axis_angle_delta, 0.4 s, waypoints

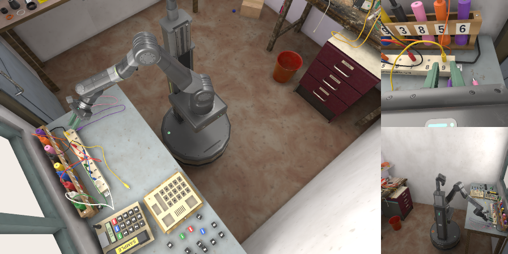R -158 -666 75, 14 -83 -53, -99 -15 -3, 21. Base. Camera 617 -469 1155, -34 23 -91, 60 80 -2

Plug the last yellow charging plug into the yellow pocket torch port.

position: -0.2 6.4 3.0; rotation: 0.20 -0.83 -0.52 14.2
base: 0.0 0.0 0.0
